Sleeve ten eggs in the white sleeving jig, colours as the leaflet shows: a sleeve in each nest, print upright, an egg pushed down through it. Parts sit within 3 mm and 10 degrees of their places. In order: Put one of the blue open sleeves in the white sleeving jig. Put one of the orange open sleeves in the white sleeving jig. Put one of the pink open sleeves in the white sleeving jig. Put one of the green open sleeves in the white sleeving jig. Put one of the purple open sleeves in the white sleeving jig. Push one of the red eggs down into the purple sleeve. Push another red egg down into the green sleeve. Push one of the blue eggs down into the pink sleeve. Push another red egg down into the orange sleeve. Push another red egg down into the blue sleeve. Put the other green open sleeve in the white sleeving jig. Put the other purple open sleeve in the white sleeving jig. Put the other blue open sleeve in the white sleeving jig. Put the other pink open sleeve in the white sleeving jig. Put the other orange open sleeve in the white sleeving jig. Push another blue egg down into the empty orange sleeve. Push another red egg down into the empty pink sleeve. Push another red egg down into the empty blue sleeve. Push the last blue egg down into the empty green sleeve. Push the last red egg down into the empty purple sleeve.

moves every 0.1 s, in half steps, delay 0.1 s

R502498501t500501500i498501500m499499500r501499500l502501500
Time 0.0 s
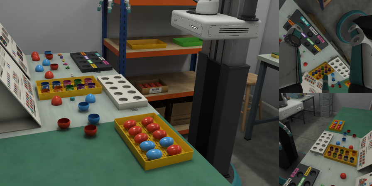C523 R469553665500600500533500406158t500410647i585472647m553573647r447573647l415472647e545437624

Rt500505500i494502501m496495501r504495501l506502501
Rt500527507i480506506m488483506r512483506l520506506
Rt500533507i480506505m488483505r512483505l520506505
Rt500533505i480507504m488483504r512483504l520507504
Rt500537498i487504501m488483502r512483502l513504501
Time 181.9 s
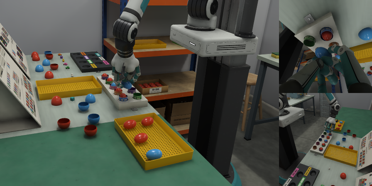C523 R489608536501591541449465579020t500529598i522494648m505488614r494489615l478494648e533474560

R479496605519518519500
R479496603517516518500
R481496599517516518500
R480496592515514518500
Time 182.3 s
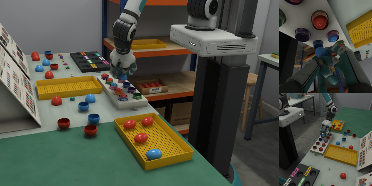C523 R484607558496585553466449579020t500529598i522494648m505488614r494489615l478494648e531471566

R482498587514512515500
R483498579512510514500
R485500573511508512500
R487502567509508511500
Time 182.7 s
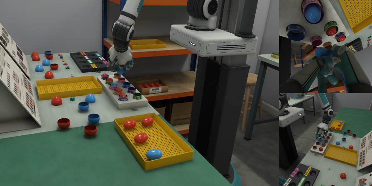C523 R480606577492579561479439576020t500529598i522494648m505488614r494489615l478494648e528470571

R489504560507506511500
R490508551506504508500
R493512542504504506500
R495520528503504503500
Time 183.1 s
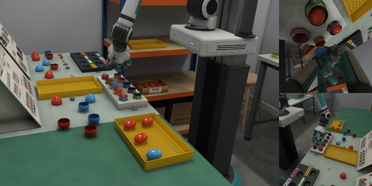C523 R478608589490575565486434574020t500529598i522494648m505488614r494489615l478494648e525471574

R499524515501502503500
R500524506501500503500
R501518504
R501510503
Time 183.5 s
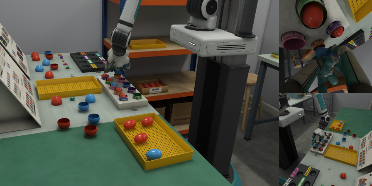C523 R477613591489574566488433573020t500529598i522494648m505488614r494489615l478494648e521474574

hold
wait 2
Ri508497499l492497499
hold
Rl492498499
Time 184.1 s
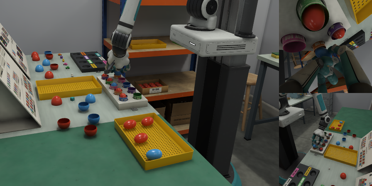C523 R477614591489574566488433573020t500529598i523494648m505488614r494489615l477493647e520475573

Ri509497500l491498500
Ri504499500l497499500
Ri501499500
Rl502500500
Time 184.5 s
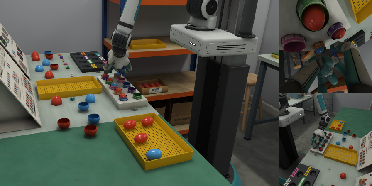C523 R477614591489574566488433573020t500529598i532490647m505488614r494489615l467490646e521475573

hold
Ri499500499l501500500
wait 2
R502484492499498497500
R505470478497494495500
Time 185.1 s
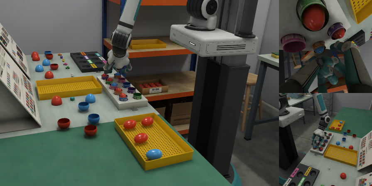C523 R477614591489574566488433573020t500529598i530490646m505488614r494489615l469490646e521475573

R510472457495490490500
R515480435492488485500
R517486415489482482500
R521492404485478481500
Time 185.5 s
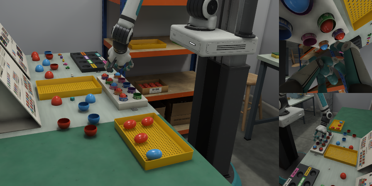C523 R479608579490578562476438575020t500529598i531490646m505488614r494489615l469490646e526472572

R523496404483474482500
R521498408480472485500
R518500411479472487500
R518500413479472487500
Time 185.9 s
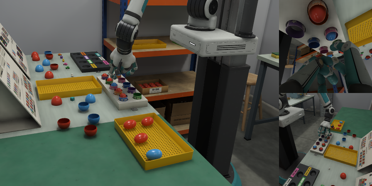C523 R484608558489586550454452574020t500529598i531490646m505488614r494489615l469490646e532470567

R517500415479470487500
R518500418479468487500
R518500420481468487500
R518500420483470488500
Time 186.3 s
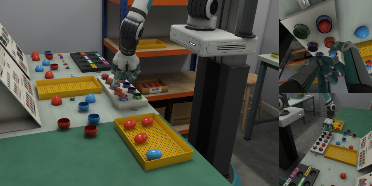C523 R488609538488593534433467567020t500529598i531490646m505488614r494489615l469490646e536470564

R516502417485470487500
R518502418486468485500
R516500419487468483500
R516500419489468482500
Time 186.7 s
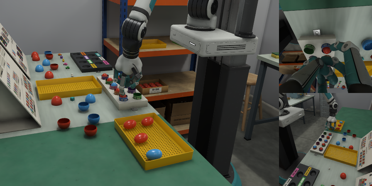C523 R491609519492597522416481552020t500529598i531490646m505488614r494489615l469490646e538471560

R516500419492470480500
R516500417492470479500
R516500417492470479500
R517500415492470479500
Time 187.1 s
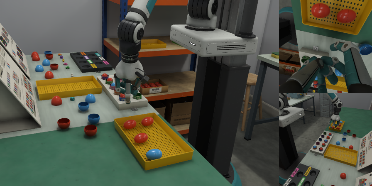C523 R495610501502599516405497531020t500529598i531490646m505488614r494489615l469490646e537477553

R518500413492470479500
R516502411490470478500
R518504405488472479500
R519504403487472483500
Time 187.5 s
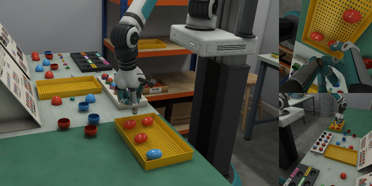C523 R499611481515598512401514508020t500529598i531490646m505488614r494489615l469490646e534488545

R520506408486474485500
R518510418487478489500
R515516435487484494500
R511518453491488495500
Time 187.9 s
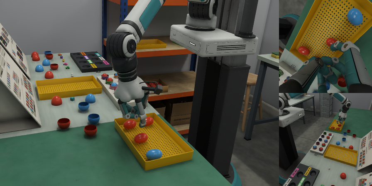C523 R503613461523597507403523489020t500529598i531490646m505488614r494489615l469490646e534503536

R506510477494494498500
R502502494
hold
hold
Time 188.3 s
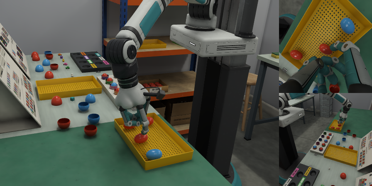C523 R504615456524597505404524484020t500529598i531490646m505488614r494489615l469490646e534510534

R501510504498502499500
R499522504
R499530504498502499500
R501530503
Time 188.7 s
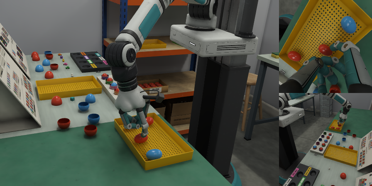C523 R504619456524597504404525485020t500529598i531490646m505488614r494489615l469490646e533511533

R503528503500502500500
R501522503
R501514503
R501508503
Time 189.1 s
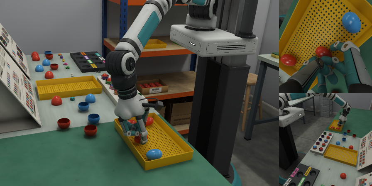C523 R504625456525597504404525486020t500529598i531490646m505488614r494489615l469490646e533515532

hold
hold
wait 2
Ri492502501l508502501
hold
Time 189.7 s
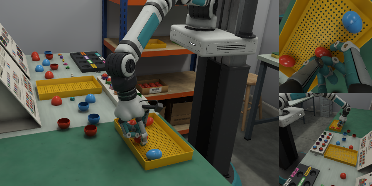C523 R504626456525597503404525486020t500529598i531490646m505488614r494489615l469490646e532516532

Ri491503500l509503500
Ri493502499l507502499
Ri495502499l506502499
Ri492502498l509503498
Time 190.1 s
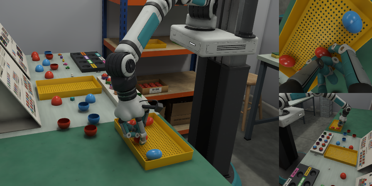C523 R504626456525597503404525486020t500529598i523493647m505488614r494489615l476493648e532516532

Ri489503497l513503496
Ri486503496l514503495
Ri484502494l517503493
Ri482501491l518503491
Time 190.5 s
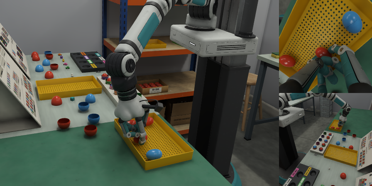C523 R504625456525597503404525486020t500529598i522495649m505488614r494489615l478494648e532516532

Ri483499492l518502491
hold
R501496503
R501480503
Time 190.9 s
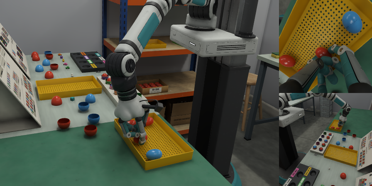C523 R504625456525597503404525486020t500529598i522494648m505488614r494489615l478494648e532516532

R501462504
R499444516501502503500
R497440535504506506500
R492450565508512509500
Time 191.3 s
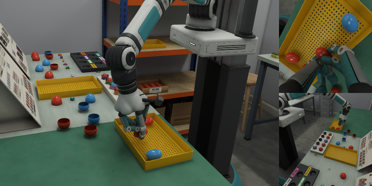C523 R503619457524597504404524486020t500529598i522494648m505488614r494489615l478494648e533510534

R487468591511516512500
R484480602514520515500
R483486604516522516500
R485490604515524518500
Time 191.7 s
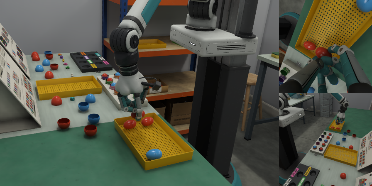C523 R500611474516598508401516499020t500529598i522494648m505488614r494489615l478494648e535492542

R485492604515524519500
R485492604514524521500
R485494604513526523500
R485494604513526523500
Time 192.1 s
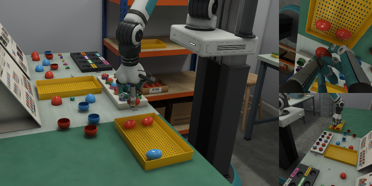C523 R497610497505599516402501518020t500529598i522494648m505488614r494489615l478494648e537480550

R483494604513526523500
R484492602513526525500
R486492603510526526500
R486494603510526526500
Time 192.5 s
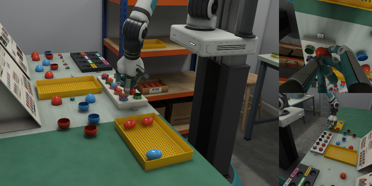C523 R493609519492596526409482537020t500529598i522494648m505488614r494489615l478494648e538472558

R484494602508526526500
R484494600508524526500
R485496598507520525500
R487496592505518523500
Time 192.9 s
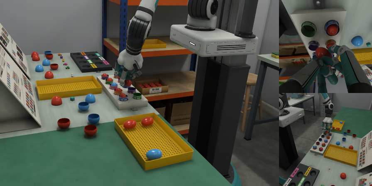C523 R489608541479592534422464551020t500529598i522494648m505488614r494489615l478494648e540467566

R487496586504518520500
R487498578504516520500
R489500572503512518500
R492500565504510514500
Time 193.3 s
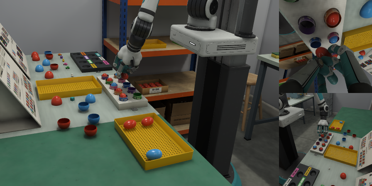C523 R485607560470587540436451560020t500529598i522494648m505488614r494489615l478494648e539464571

R491502560503508511500
R493508553501508511500
R495512542501506509500
R498520527502504507500
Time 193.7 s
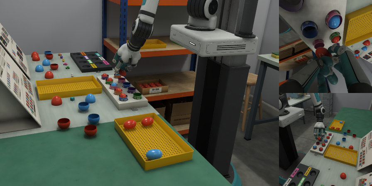C523 R483608573465583543445445563020t500529598i522494648m505488614r494489615l478494648e537463575

R499524515
R500522506
R501518503
hold
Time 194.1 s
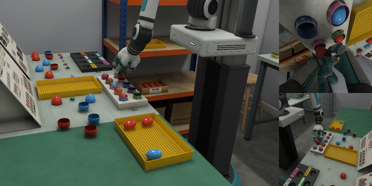C523 R483613577464582544448443563020t500529598i522494648m505488614r494489615l478494648e533466573

R501502503
hold
hold
Ri510497500l491497500
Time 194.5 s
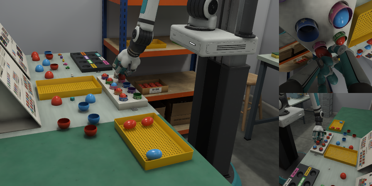C523 R483615577464582544448443563020t500529598i522494648m505488614r494489615l478494648e532467572

Ri508497499l492497499
Ri508498499
Ri508498500l492497500
Ri503499500l496499500
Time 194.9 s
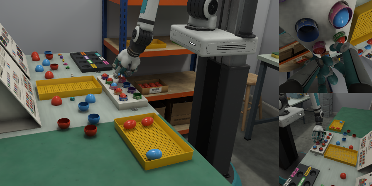C523 R483615577464582544448443563020t500529598i530491647m505488614r494489615l471491647e532467572

Rl498499500
Ri499499499
Rl501500499
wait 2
R504482495497502501500
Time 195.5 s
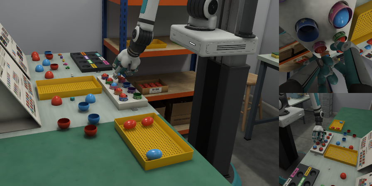C523 R483615577464582544448443563020t500529598i531490647m505488614r494489615l469490647e532467572

R507468483496506501500
R515470461492510499500
R521480435487514500500
R527488416484520499500
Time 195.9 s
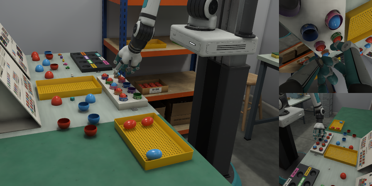C523 R485609570466584542452446569020t500529598i531490647m505488614r494489615l469490646e536464573

R532492407482524498500
R533496404480528498500
R532498401478530497500
R532500403478530495500
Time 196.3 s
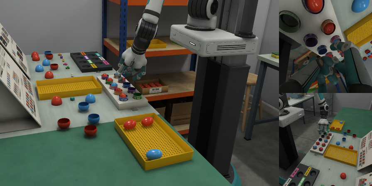C523 R492608549474589536466456583020t500529598i531490647m505488614r494489615l469490646e541465568

R533502406478532495500
R532502407478532495500
R530502407481532494500
R531502405482534492500
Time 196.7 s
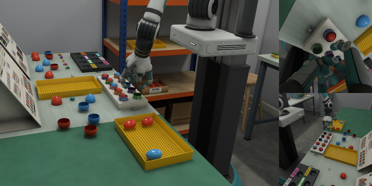C523 R499609528484595527486471595020t500529598i531490647m505488614r494489615l469490646e543467562

R532502403482534492500
R532502403483532493500
R533506404486530491500
R532508409488528492500
